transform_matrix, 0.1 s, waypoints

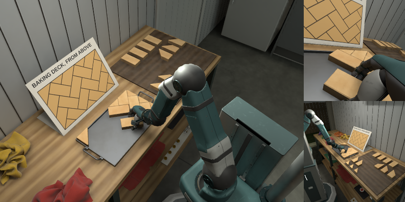R 45 -497 26, 29 -25 -92, -50 -86 8, 59, tips 15 10 124, 21 84 125, 4 84 126. Base. Camera 529 144 1114, -45 -47 -76, -74 67 3
matrix: 0.818 -0.496 0.291 0.045 -0.435 -0.865 -0.250 -0.497 0.376 0.078 -0.923 0.026; gripper: 0.059; thumb: 0.015 0.010 0.124; index: 0.021 0.084 0.125; middle: 0.004 0.084 0.126
base: 0.000 0.000 0.000

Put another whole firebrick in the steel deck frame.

matrix: 0.836 -0.474 0.275 0.046 -0.391 -0.867 -0.308 -0.497 0.385 0.150 -0.911 0.029; gripper: 0.058; thumb: 0.014 0.010 0.124; index: 0.021 0.085 0.125
